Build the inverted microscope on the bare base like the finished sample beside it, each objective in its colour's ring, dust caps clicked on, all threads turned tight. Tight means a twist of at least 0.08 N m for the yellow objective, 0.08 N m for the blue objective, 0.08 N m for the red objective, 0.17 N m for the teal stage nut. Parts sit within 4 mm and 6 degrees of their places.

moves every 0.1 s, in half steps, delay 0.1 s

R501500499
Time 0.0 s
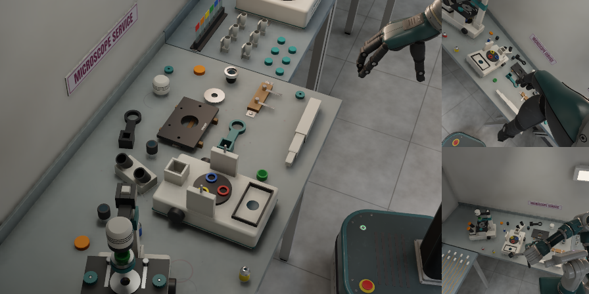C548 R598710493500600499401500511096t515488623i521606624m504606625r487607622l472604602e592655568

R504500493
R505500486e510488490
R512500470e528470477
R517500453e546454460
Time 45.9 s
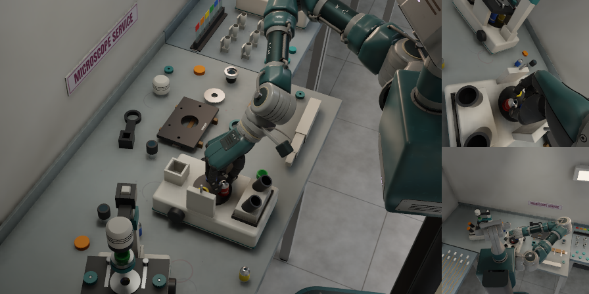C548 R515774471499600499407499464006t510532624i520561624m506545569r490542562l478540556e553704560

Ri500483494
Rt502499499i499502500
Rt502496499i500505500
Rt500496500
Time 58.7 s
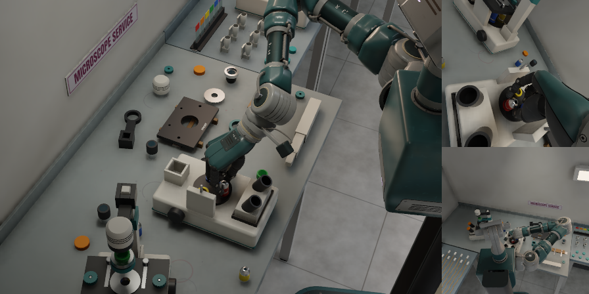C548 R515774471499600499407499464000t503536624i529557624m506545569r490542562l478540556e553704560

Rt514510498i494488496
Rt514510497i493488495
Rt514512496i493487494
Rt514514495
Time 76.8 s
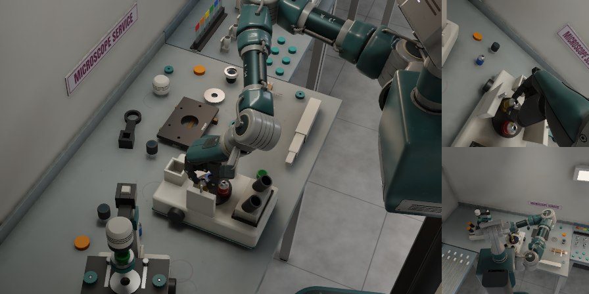C548 R504770469501600501409501540007t516531624i516562624m507545563r490543556l478542551e535699538

R503504497
R501504499
R501506499
R501498499
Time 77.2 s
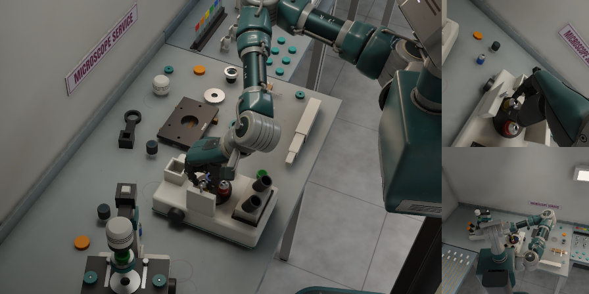C548 R504771469501600501408501540007t516531624i516562624m507545563r490543556l478542551e535700538

Rt500514495i502487496
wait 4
Rt502518494i503483494
Rt501504498i501496498m500500502r500500501l500500501
Rt500495500i500505500r500499502l500499502
Rt497496500i502505500m500500503r500499503
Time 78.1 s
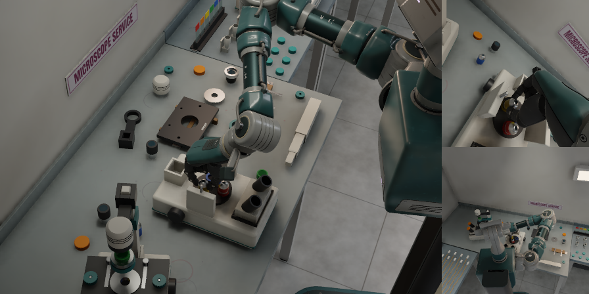C548 R504771469501600501409501540008t516531623i516562624m507545563r490543556l478542552e535700538

Rt491499500i507502500l501499502
Rt487503500i511497500m500500502r500500502
Rt488506500i512494500m500500502l501500502
Rt494508500i506493500r500500501
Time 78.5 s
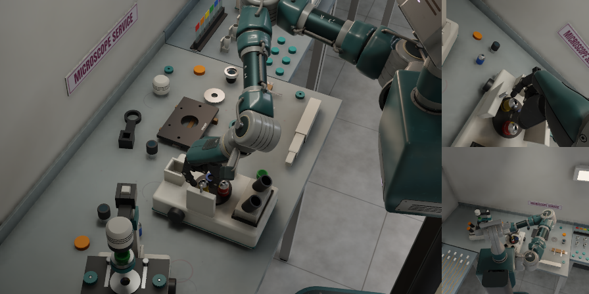C548 R504771469501600501409501540012t507528623i523565624m507545566r490542559l478540554e535700538

Rt503511499i498489498r500500501l500500501
Rt511515497i493485495m500500501
Rt513516496i492484494
Rt514511498i494489496r500500501l500500501
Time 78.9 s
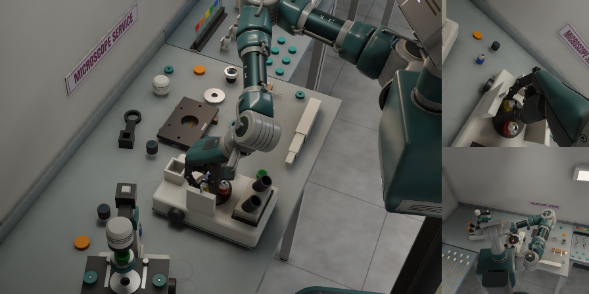C548 R504771469501600501409501540000t503536623i528556624m507545568r490542561l478540555e535700538

Rt515511497m500500501
hold
Rt514514495i495487494
Rt513516494i494486493
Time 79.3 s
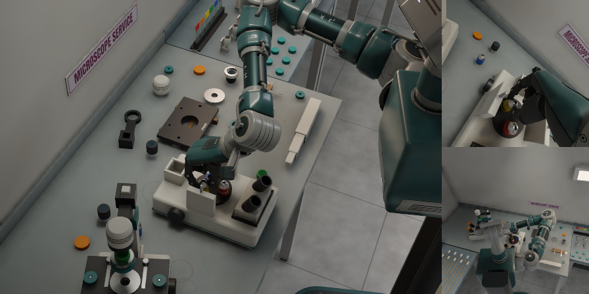C548 R504771469501600501409501540003t506533624i525558625m507544569r490542562l478540556e535700538

Rt513517493
Rt511519493i497484493
hold
Rt507520493i501483494
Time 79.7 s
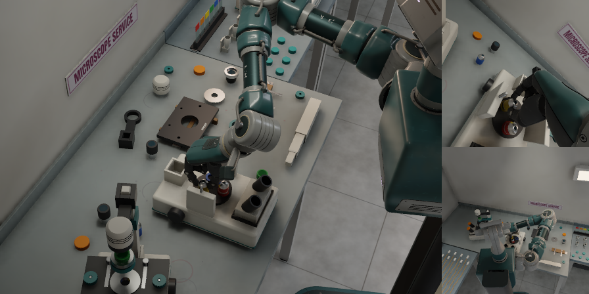C548 R504771470501600501409501540007t514531624i517561625m507544569r490542562l478540556e535700538

Rt502499499i500503500
Rt501496499i499505500
Rt500496500i500505500
Rt494498500i505502500
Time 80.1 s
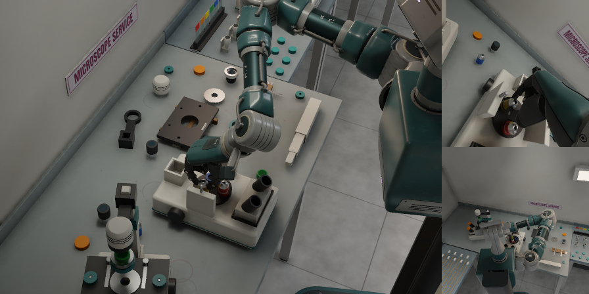C548 R504771469501600501408501540010t517529623i515564625m507545569r490542562l478540556e535700538

Rt488501500i511498500
Rt485506500i513494500
Rt490507500i509493500
Rt499510500i501491499
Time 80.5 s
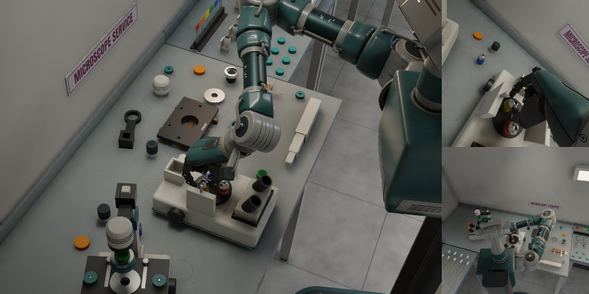C548 R504771469501600501409501540010t505529623i526564625m507545569r490542562l478540556e535700538

Rt509514498i495487496
Rt513516497i492484494
Rt513509498i494489495
hold
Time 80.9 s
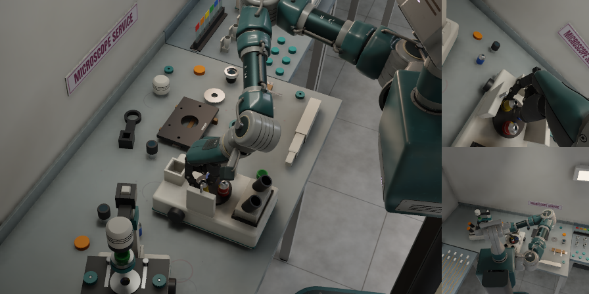C548 R504771469501600501409501540000t504538623i527556624m507545569r490542562l478540556e535700538

Rt514510497
Rt513513495i495488494
Rt513514494i494487493
Rt513516493
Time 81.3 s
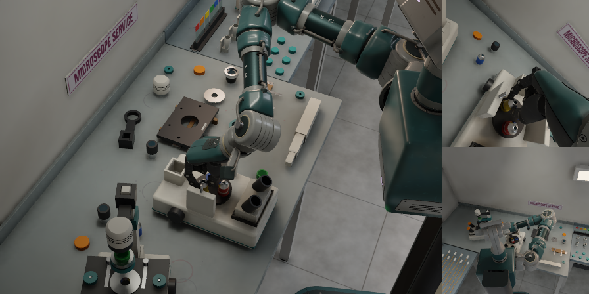C548 R504771470501600501409501540003t507534624i524559625m507545569r490542562l478540556e535700538

hold
Rt510519493i499483494
hold
Rt503499499i498501500
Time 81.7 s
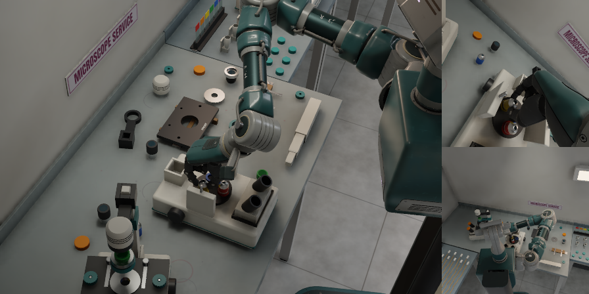C548 R504771470501600501409501540007t514531624i517561624m507545569r490542562l478540556e535700538

Rt501496499i499504500
Rt501496500i500505500
Rt497497500i503503500
Rt490500500i508500500
